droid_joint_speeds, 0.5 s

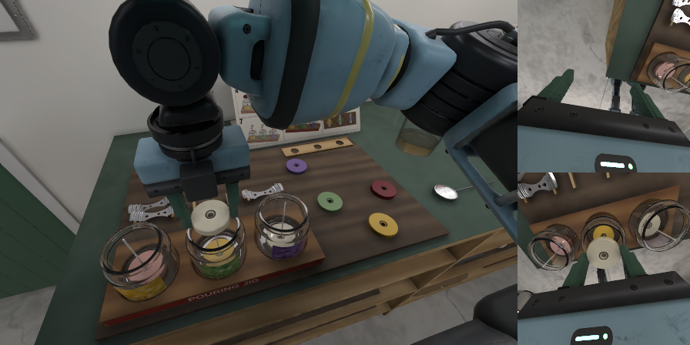R joints 135 16 -82 105 106 -98 92, 411 -8 154, 0 0 -100, 0 -100 0, 55. L joints 139 63 -79 119 -69 110 -120, 405 302 192, 0 1 -100, -1 -100 -1, 98. Torso joints 357. Base. Head -16 42. Camera 212 -23 403, 71 -20 -68, -28 -96 0

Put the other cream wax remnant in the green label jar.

[-0.07, 0.01, -0.05, 0.05, -0.08, 0.05, 0.02, 0.61, 0.00, 0.00, 0.00, 0.00, 0.00, 0.00, 0.00, 0.11, 0.000, 0.000, 0.000, 0.000, 0.00, 0.00]
